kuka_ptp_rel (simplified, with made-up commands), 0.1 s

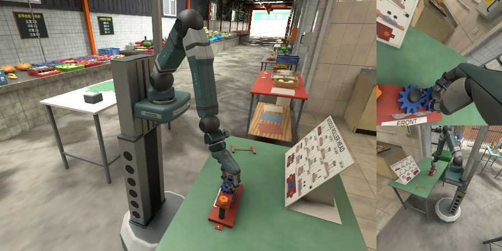R joints 32 39 124 -20 0, 484 -252 118, 0 1 -100, 84 -54 -1, 19, tips 15 29 125, 24 63 125, 7 64 126. Torso joints 729. Base. Camera 590 -863 652, -37 82 -44, 91 41 1

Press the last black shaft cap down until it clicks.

PTP_REL {A1 0.08, A2 0.01, A3 -0.01, A4 0.01, A5 -0.06}
GRIP(0.6)
SET_thumb({thumb_x 0.0, thumb_y 1.4, thumb_z -0.6})
SET_index({index_x -0.4, index_y -1.3, index_z -0.3})
SET_middle({middle_x -0.3, middle_y -1.2, middle_z -0.6})
